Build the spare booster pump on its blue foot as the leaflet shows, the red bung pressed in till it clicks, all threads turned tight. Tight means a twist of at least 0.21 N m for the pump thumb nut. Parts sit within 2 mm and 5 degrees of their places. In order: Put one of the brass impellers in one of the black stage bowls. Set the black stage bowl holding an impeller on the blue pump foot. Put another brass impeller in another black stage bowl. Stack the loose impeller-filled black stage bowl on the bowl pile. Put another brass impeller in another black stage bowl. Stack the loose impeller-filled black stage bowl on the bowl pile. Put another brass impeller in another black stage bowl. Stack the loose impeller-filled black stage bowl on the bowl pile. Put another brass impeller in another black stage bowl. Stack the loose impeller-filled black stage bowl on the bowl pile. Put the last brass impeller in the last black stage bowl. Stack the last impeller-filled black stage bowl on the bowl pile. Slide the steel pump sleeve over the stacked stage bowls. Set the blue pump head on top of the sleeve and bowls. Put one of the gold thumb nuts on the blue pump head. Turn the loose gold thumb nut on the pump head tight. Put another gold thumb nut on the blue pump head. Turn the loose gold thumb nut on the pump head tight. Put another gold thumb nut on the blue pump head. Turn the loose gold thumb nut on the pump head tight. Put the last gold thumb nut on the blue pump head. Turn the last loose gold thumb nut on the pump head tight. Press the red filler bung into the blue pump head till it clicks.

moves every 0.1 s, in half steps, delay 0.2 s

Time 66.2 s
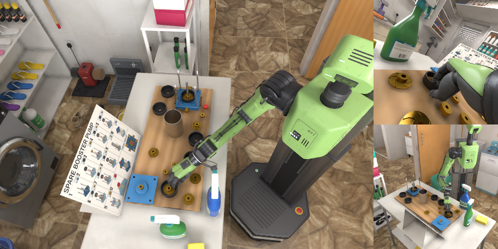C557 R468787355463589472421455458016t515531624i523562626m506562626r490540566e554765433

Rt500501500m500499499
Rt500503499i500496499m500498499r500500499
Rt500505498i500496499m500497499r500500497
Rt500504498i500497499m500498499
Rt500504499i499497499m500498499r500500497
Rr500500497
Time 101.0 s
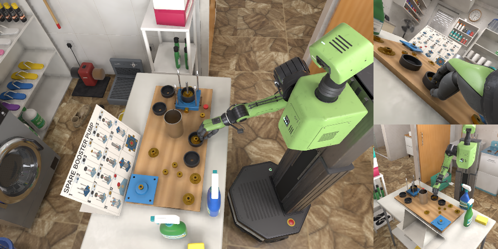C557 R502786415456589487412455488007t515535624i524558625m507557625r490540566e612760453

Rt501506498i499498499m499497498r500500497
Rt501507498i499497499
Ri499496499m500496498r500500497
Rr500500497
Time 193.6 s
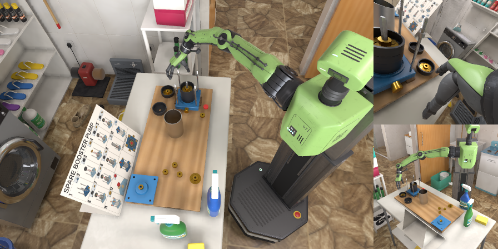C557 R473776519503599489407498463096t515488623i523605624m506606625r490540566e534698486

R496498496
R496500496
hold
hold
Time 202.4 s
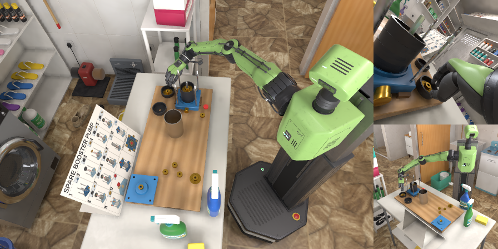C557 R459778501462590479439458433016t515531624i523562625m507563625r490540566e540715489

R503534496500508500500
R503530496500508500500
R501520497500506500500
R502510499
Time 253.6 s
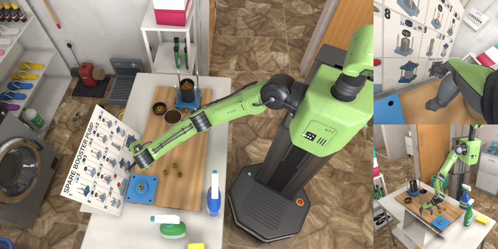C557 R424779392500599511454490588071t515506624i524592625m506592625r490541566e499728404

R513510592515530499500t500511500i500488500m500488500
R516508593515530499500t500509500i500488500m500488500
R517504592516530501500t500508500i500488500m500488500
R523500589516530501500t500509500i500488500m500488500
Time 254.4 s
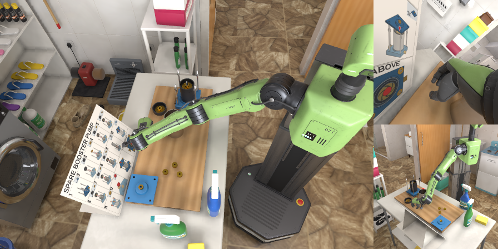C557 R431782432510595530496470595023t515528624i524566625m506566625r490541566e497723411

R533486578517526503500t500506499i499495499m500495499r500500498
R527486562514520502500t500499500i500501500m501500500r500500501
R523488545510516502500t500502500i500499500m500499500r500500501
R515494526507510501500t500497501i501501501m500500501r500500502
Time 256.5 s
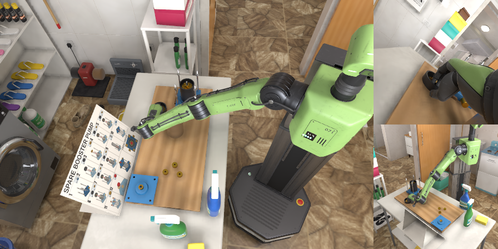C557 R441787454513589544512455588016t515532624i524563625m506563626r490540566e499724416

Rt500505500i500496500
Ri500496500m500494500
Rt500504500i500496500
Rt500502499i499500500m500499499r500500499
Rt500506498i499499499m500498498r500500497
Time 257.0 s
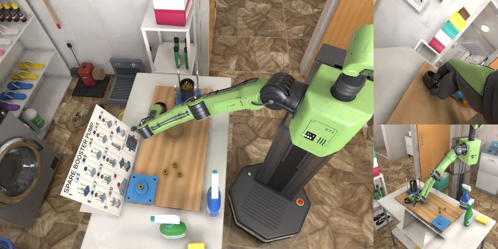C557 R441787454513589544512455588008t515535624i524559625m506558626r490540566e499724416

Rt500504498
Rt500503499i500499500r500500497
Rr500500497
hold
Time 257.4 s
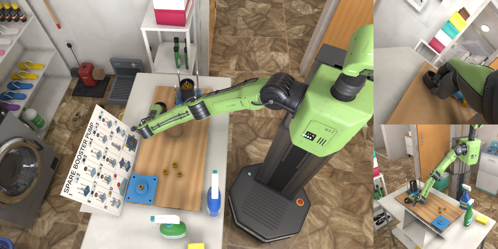C557 R441787454513589544512455588005t515537624i523558624m506557625r490540564e499724416

Rr500501498
R500498500t500504499m500497499
R503488505502504499500i500499499r500501498
R504476512504508498500
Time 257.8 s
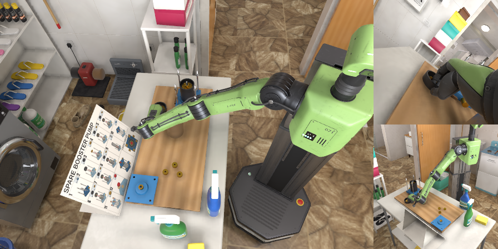C557 R441787454513589544512455588005t515537624i523557625m507557625r490541561e499724416

R497470508t500505499m499496499r500501498
R487462502503502501500t501506498i500497499r500501498
R471450492501494502500t501507498m499495498r500501498
R459438485500484500500t501508497i499496499m500494497r500501498
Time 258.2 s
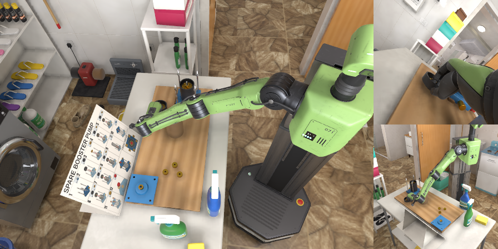C557 R441782456516588545515453587005t515538624i523558625m506557625r490542559e498722416

R445428476500474500500t501509497i499496499
R442422469502468499500
R443422459502464499500i499495498
R446426451500464500500r500500499
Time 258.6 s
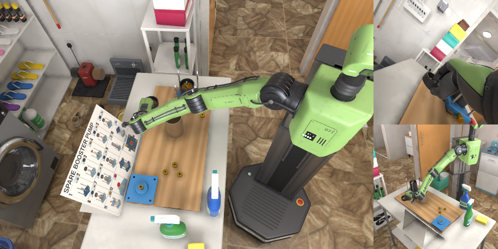C557 R431768452509588547503453588003t516538623i523557625m507556625r490543556e496718420

R451430447500464500500
R455432442500464500500
R461434437500464500500
R466436432500464500500
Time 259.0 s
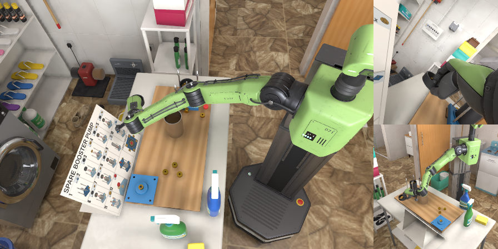C557 R419753441496588548479453586003t516538624i523556624m507556625r490543556e495712424

R472440427501464502500
R477444424501464502500
R483446421500464500500
R488450419500464500500
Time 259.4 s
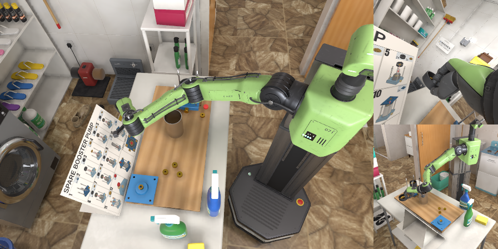C557 R411738424482588544454452575003t516538624i523556624m507556625r490543555e493706426

R495454415500464500500
R501458414500464500500
R508462413500464500500
R514466412500464500500t500509497i500497499
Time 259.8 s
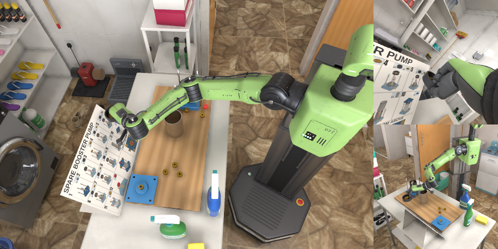C557 R409729409472588539438453562003t516538624i523556624m507556625r490543555e492705426

R520468411500464500500
R525472409500464500500
R533476409498464501500
R538478411498464501500
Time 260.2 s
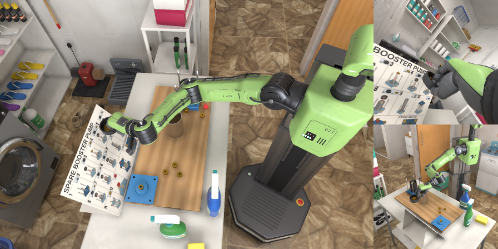C557 R412722389463588530423453543003t515538624i523556624m507556625r490543555e492706424

R545482412500464500500
R552484413500464500500
R559488414500464500500
R565490416500464500500
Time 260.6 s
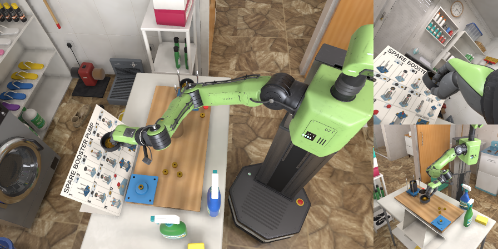C557 R421718370456588519414453521003t515538624i523556624m507556625r490543555e492710421

R571492419500464500500
R577494425500464500500
R582498432500466500500
R587500438500466500500
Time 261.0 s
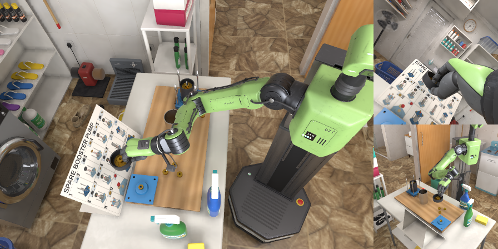C557 R435716352453588507412453497003t515538624i523556624m507556625r490543555e495718415

R594502446500466500500
R595502452500468500500
R587504463499472498500
R576504473499476498500
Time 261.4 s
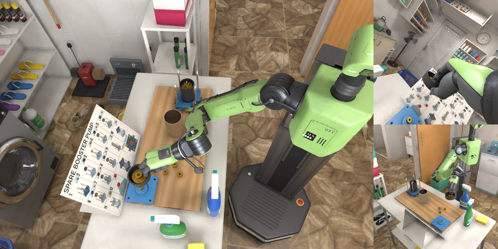C557 R457716339452588493416453473003t515538624i523556624m507556625r490543555e501729409

R559504484499482498500
R540502491499488498500
R521502496
hold
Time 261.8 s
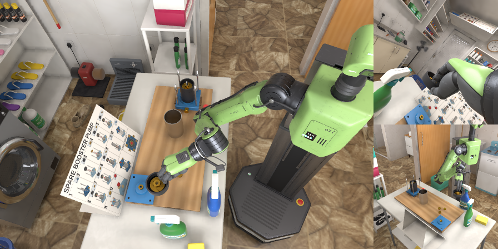C557 R469716335454588487420453462003t515538624i523556624m507556625r490543555e505734406

hold
hold
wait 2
R500498500 B500500498
B500500492
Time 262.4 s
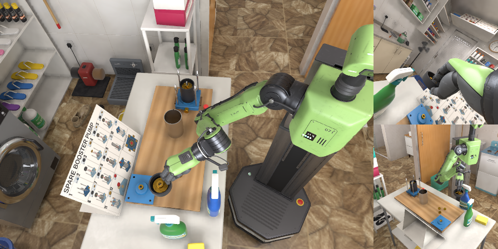C557 R470717334455588486421453461003t515538624i523556624m507556625r490543555e506735405

B500500483
B500500473
B500500465
B500500457
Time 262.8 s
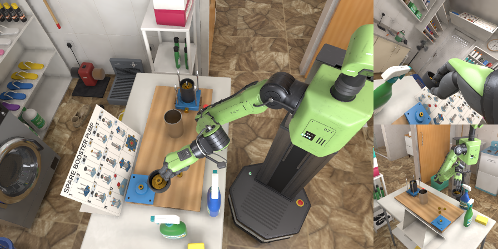C557 R469717339454588488419453464003t515538624i523556624m507556625r490543555e506735407

R501498502 B500500449
B500500442
R502498504 B500500435
B500500430
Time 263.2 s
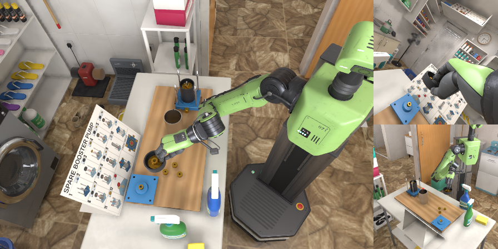C557 R464716358453588494415453475003t515538623i523556624m507556625r490543555e510735420

B500500425
B500500423
R500498500501500502500 B500500420
B500500418
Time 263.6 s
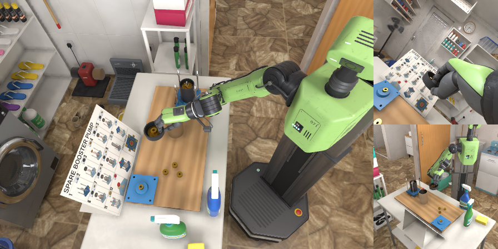C557 R462716390453588505412453494003t515538623i523556624m507556625r490543555e520735440

B500500417
B500500417
B500500419
B500500421
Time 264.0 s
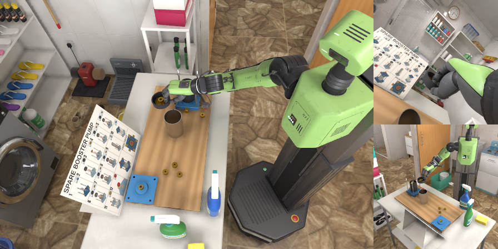C557 R468716426455588516413453515003t515538623i523556624m507556625r490543555e536735460

B500500425
B500500429
B500500434
B500500440
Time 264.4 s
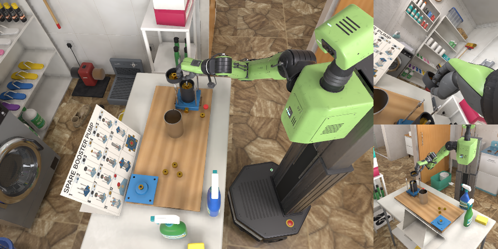C557 R482716457460588526419453535003t515538624i523556624m507556625r490543555e557735475

B500500448
B500500455
B500500463
R499500498500500500500 B500500472
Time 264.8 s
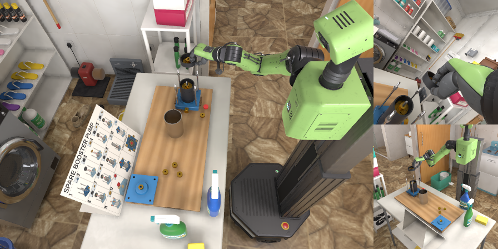C557 R496716478465588533426453548003t515538624i523556624m507556625r490543555e574735483

B500500481
R499498498 B500500490
R499498498t501509498i499496499
R499498498
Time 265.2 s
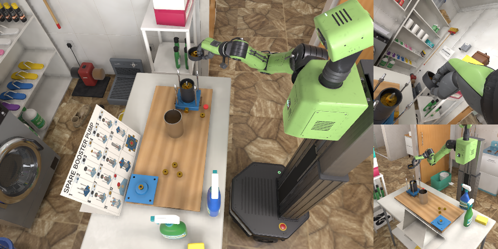C557 R504716487468588535430453554003t515538624i523556624m507556625r490543555e584735486

hold
Ri499495498m499493497
hold
hold
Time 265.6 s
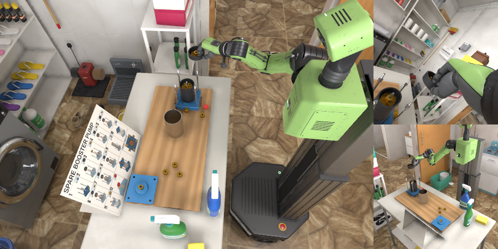C557 R504716486468588535430453554003t516538624i523556625m507556625r490543555e583735486

Rt501510496
hold
hold
hold
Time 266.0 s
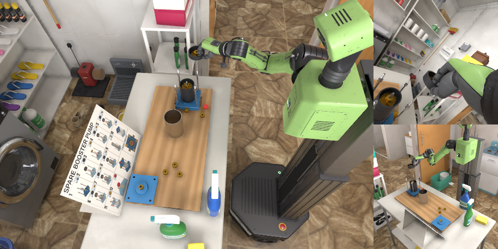C557 R504716486468588535430453554003t516538624i523556624m506555625r490543555e583735486

hold
B500500496
B500500487
B500500478
B500500479
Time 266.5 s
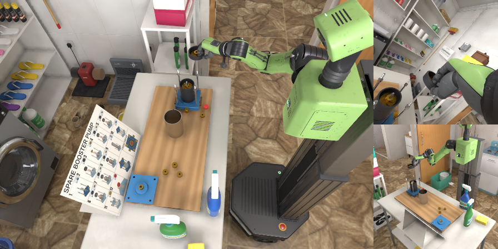C557 R504716487468588535430453554003t516538624i523556624m506555625r490543555e584735486

hold
hold
hold
R490504494500496500500 B500500500
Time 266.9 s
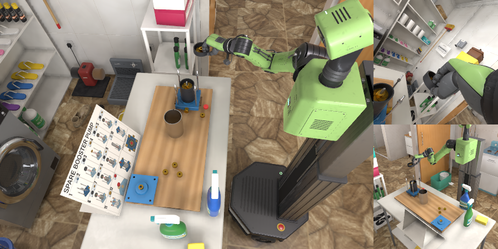C557 R510716492470588537433453558003t516538624i523556624m506555625r490543555e589735487

R482512487500490500500
R470524477500482500500
R458536465500476500500
R448550455500472500500
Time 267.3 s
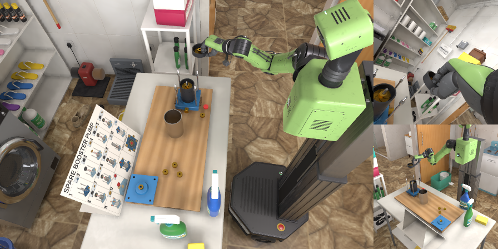C557 R508718491469588536431453555003t516538624i523556624m506555625r490543555e588737485

R446562447501470502500
R453568447501472502500
R464570455501476502500
R477562469501484502500
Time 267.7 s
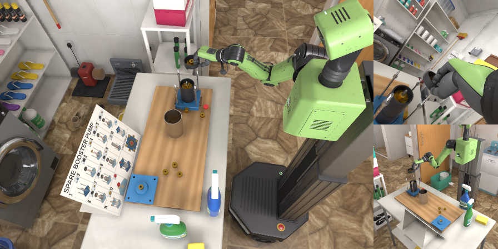C557 R497728482462588529422453541003t516538624i523556624m506555625r490543555e588746473

R488550481500490500500
R495532491
R500516496499498503500
R502506499
